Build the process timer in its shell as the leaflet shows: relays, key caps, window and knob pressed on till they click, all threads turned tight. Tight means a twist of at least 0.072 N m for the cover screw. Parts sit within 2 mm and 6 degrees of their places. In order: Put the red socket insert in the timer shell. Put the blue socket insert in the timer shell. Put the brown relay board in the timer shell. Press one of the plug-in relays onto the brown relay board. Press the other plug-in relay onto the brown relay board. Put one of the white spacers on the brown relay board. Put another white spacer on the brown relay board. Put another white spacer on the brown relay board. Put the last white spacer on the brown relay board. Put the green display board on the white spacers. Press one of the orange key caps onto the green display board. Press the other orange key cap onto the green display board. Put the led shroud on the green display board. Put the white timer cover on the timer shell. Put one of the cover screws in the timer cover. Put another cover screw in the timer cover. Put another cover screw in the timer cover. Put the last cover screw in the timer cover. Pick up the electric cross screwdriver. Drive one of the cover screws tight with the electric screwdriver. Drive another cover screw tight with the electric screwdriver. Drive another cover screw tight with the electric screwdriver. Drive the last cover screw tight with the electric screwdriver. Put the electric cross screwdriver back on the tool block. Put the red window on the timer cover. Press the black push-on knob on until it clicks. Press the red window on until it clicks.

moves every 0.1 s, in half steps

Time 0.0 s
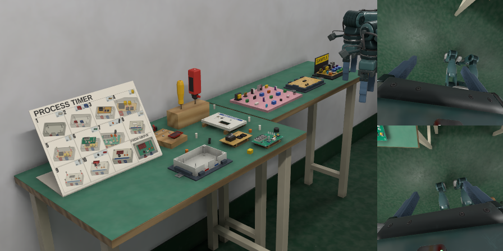C522 R652646715500600499550501586110e713605756 L645642641499600500550500587110e683602578

hold
R500496500 L500496500
R500488500e500488500 L500488500e500488500
R500476500e500474500 L500476500e500476500
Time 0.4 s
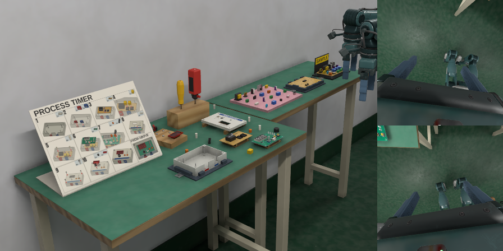C522 R652644715500600499550501586110e713604756 L645640641499600500550500587110e683601578

R500466500e500464500 L500466500e500464500
R500456500e500460500 L500456500e501458502
R502450499e501456497 L500450500e501454502
R502452499e501456497 L500452500e501456502
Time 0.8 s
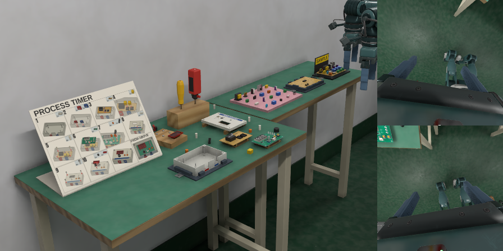C522 R652634715500600499550501586110e713595756 L645630641499600500550500587110e683592578

R500458500e499460498 L500456500e500458500
R498460501e500460500 L500458500e500460500
R498462501e500460500 L500462500e500460500
R500460500e500460500 L500462500e500460500
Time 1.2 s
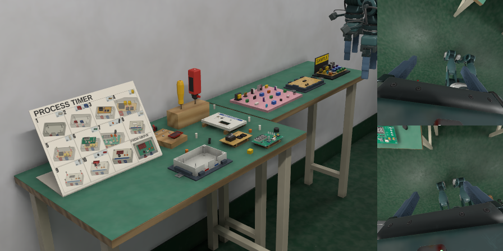C522 R652626715500600499550501586110e713586756 L645621641499600500550500587110e683583578

R500458500e500460500 L500460500e500460500
R500462500e500460500 L500460500e500460500
R500462500e500460500 L500462500e500460500
R500460500e500460500 L500462500e500460500
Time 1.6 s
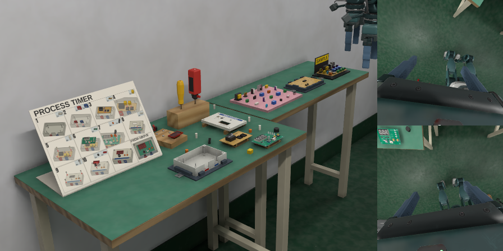C522 R652617715500600499550501586110e713577756 L645612641499600500550500587110e683574578

R500460500e500460500 L500460500e500460500
R500460500e500460500 L500460500e500460500
R500460500e500460500 L500460500e500460500
R500462500e498462501 L500462500e499462498
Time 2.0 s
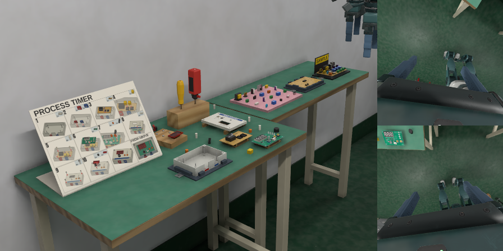C522 R652608715499600499550501586110e713569756 L645603641499600500550500587110e683565578

R500462500e498460501 L500462500e499462498
R500466500e499460503 L500466500e499462498
R500476500e500468504 L500476500e498470497
R500490500e499484503 L500490500e499484498
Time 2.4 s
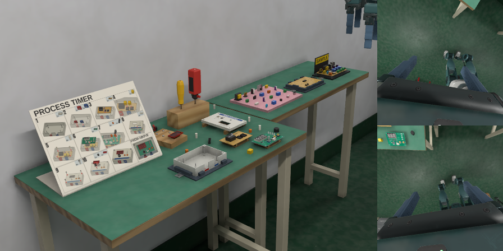C522 R652602715499600499550501586110e713560756 L645597641499600500550500587110e683558578

L500498500
hold
hold
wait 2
B500501500
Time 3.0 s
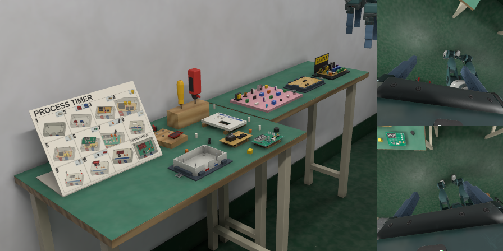C522 R652602715500600499550501586110e713560756 L645597641499600500550500587110e683557578

B501504501
B502508502
B503512504
B503515505
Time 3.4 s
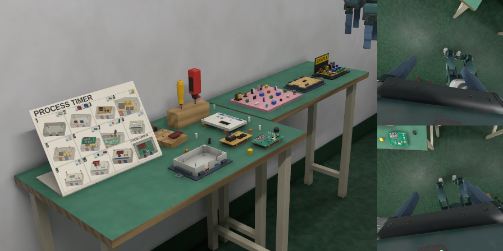C522 R650602712499600499550501587110e710560754 L643597638499600500549500587110e681557575

B504518506
B505521506
B505525507
B505528508
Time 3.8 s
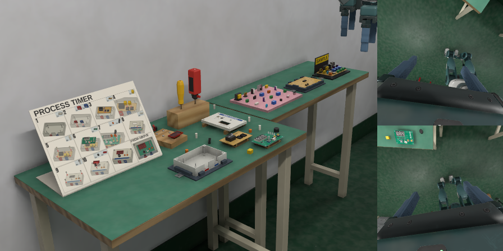C522 R643602703499600499548501588110e703560746 L638597630499600500548500588110e677557567

B506530509
B507532510
B508534510
B508535511
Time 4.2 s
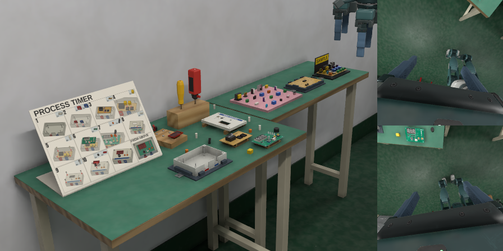C522 R633602689500600499545501589110e691560734 L630597615499600500545500589110e671557554

B508537511
B508538511
B508538511
B508539512
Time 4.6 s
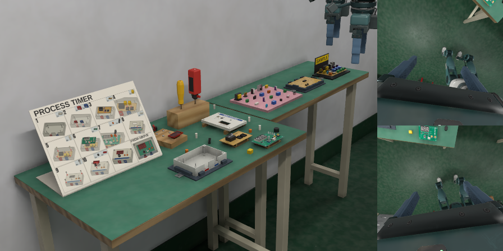C522 R621602672500600499542501591110e678560719 L621597598499600500542500591110e664557538

B508539512
B508538512
B508537511
B508537511
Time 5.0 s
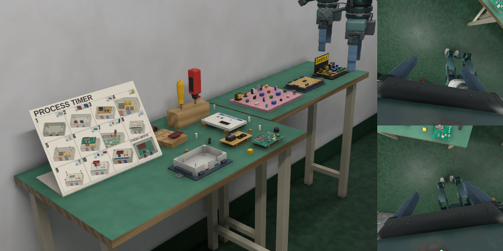C522 R610602654500600499539501592110e665560703 L612597580499600500539500592110e658557522

B507535510
B507533510
B506531509
B506528509
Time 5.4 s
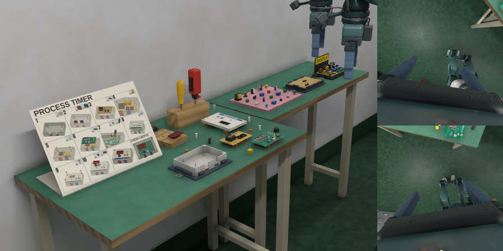C522 R601602638500600499536501593110e655560689 L606597565499600500536500593110e653557508

B506526508
B505523507
B504520506
B503516505
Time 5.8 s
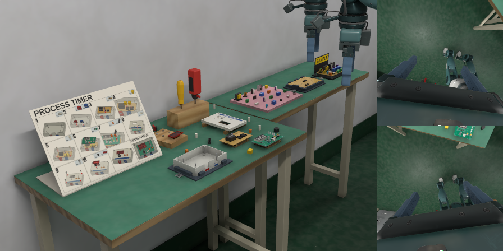C522 R595602627500600500534501594110e648560679 L601597553499600500534500594110e649557498

B503513504
B502510503
B502506502
hold
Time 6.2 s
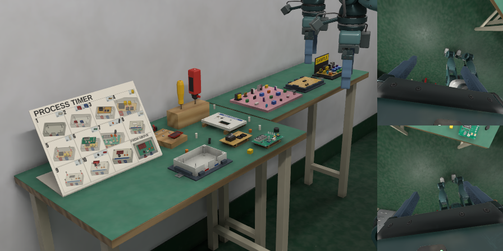C522 R592602622500600500533501594110e644560674 L599597548499600500533500594110e648557493

B504501500
B510503499
B519507499
B527510499
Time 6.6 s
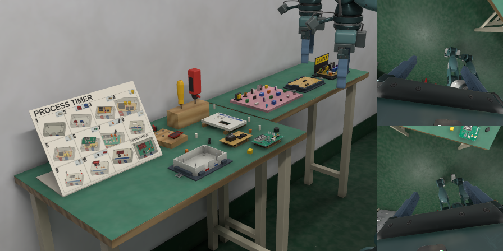C522 R588601622499600499534501594110e640560675 L595597549499600500533500594110e643557493

B534512500
B540513499
B545515499
B551517499
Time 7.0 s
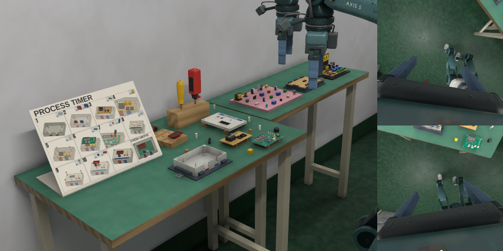C522 R570601623499600499534501594110e622560675 L577597550499600500533500594110e625557494

B556519499
B560520499
B563521499
B565522498
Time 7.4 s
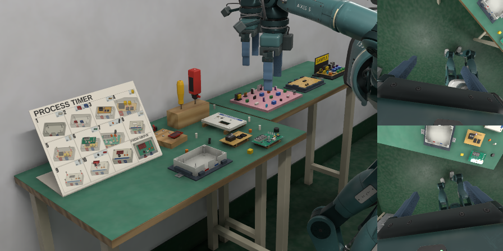C522 R543602624500600499534501594110e595560675 L549597550499600500534500594110e598557494

B566522498
B566522499
B567523499
B566522498
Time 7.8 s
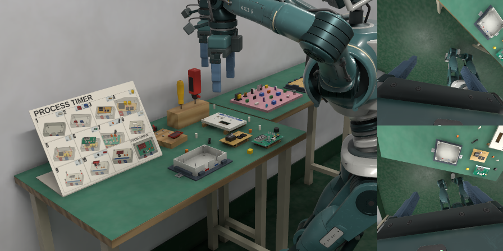C522 R512602625500600499534501594110e565560676 L518597551499600500534500594110e567557495

B563521498
B559520499
B555519499
B551517499
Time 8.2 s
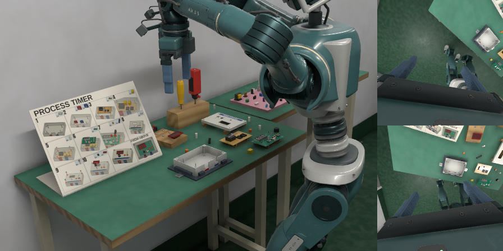C522 R484602626500600499535501594110e538560677 L490597552499600500535500594110e538557496

B546515499
B539513499
B532511499
B526509500
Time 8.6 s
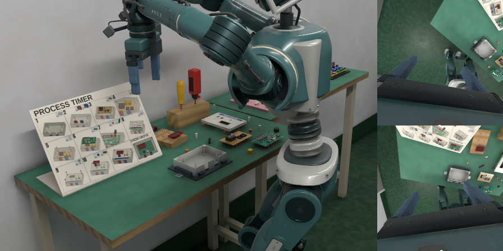C522 R466602627500600499535501594110e519560678 L471597553499600500535500594110e519557497

B519506500
B511504500
hold
hold
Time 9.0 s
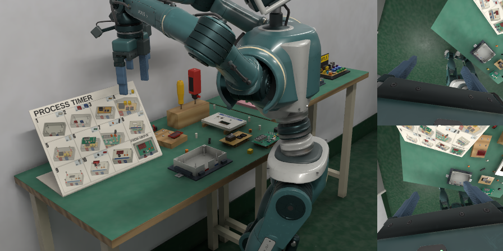C522 R460602627500600499535501594110e513560678 L465597553499600500535500594110e513557497

hold
hold
hold
hold
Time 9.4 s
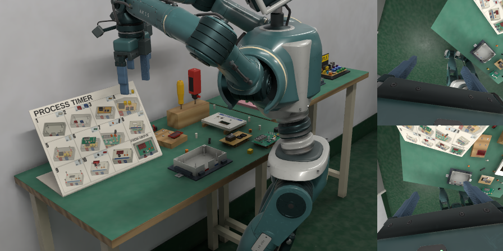C522 R460602627500600499535501594110e513560678 L466597553499600500535500594110e514557497

hold
R500504512500502500460
R498508527500502500460
R493514551500504500460
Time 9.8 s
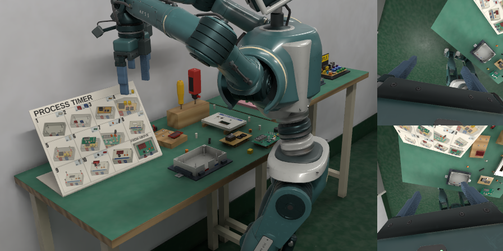C522 R460603631500600499536501593095e514560680 L466597553499600500535500594110e514557497

R492518572500508500460
R490524595500510500460
R488530608500510500460e522514571
R490532614500512500460e525514569
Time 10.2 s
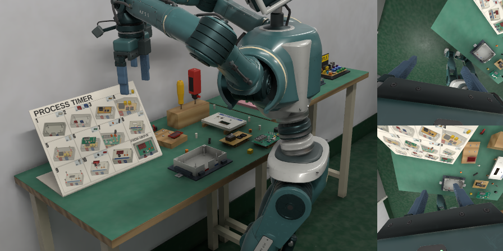C522 R458609652499600499543501590059e517564694 L466597553499600500535500594110e514557497

R490530614500512500463e525518564
R490530614502510499500e524522558
R488530615502510499500e522524552
R488530615500512500500e524524547
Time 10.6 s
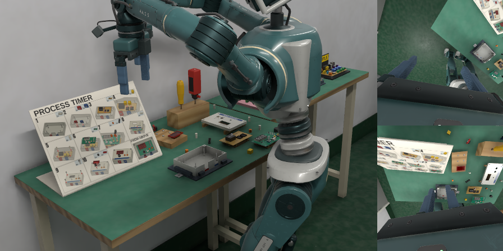C522 R455615677500600500551501586026e522568707 L466597553499600500535500594110e514557497

R488532615500512500500e522524540
R490530614500512500500e519524535
R490530614502512499500e515524528
R487532613502512499500e507526519
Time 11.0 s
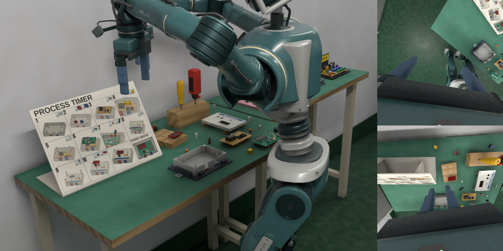C522 R453622702500600500558500581026e526574715 L466597553499600500535500594110e514557497

R486536612501512502500e503528517
R488550603501512502500e501532513
R491566590500510500500
R495576557500510500500
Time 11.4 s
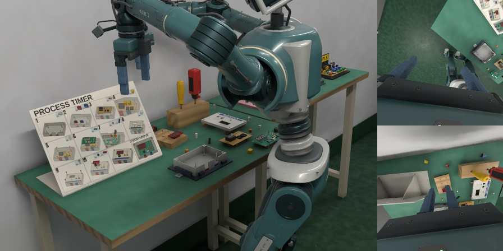C522 R451635723500600499565501576026e526581718 L466597553499600500535500594110e514557497

R497576525503508501500
R500558507503506501500
R500534500
R500514500
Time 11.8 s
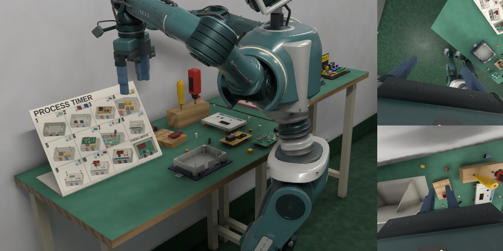C522 R451645725500600500568500574026e526587719 L466597553499600500535500594110e514557497

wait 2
R499500498
R500502500500502500500
R501510502500504500500
R502522503500508500500
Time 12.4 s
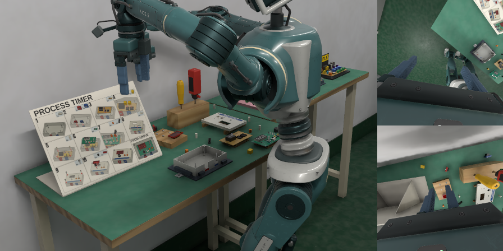C522 R451646725500600500569500573026e526588719 L466597553499600500535500594110e514557497

R507544508500514500500
R511566510500522500500e506524510
R515588514500530500500e507534512
R517602516498534501500e506540510
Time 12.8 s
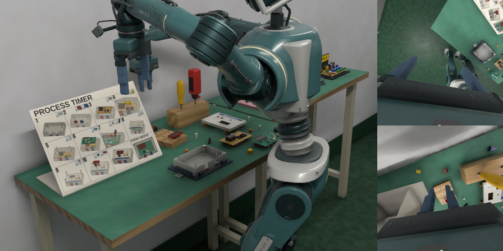C522 R453660727500600500579500561026e527593721 L466597553499600500535500594110e514557497

R517608516498536501500
R517606516500536500500
R513594513500532500500
R508576509500526500500
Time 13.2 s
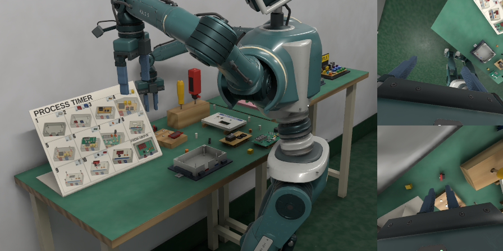C522 R457683731500600500592500538026e527604721 L466597553499600500535500594110e514557497

R505552504501518502500
R502532499501510502500
R500514500500504500500
hold
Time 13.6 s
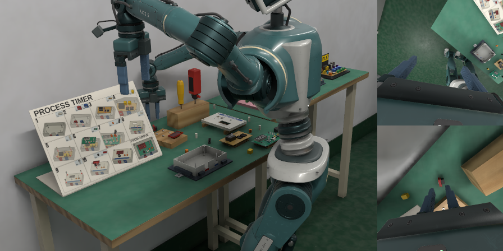C522 R457691731500600500596500529026e526609720 L466597553499600500535500594110e514557497

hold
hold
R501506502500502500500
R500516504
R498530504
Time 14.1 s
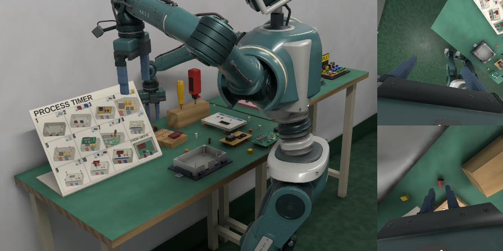C522 R458692732500600500596500529026e526610720 L466597553499600500535500594110e514557497

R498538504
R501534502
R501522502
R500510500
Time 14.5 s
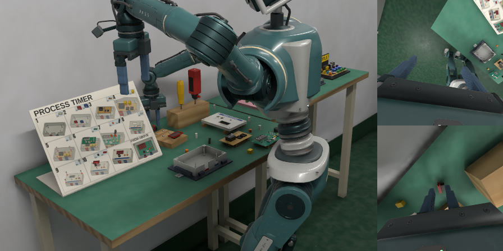C522 R457699732500600500596500528026e525615717 L466597553499600500535500594110e514557497

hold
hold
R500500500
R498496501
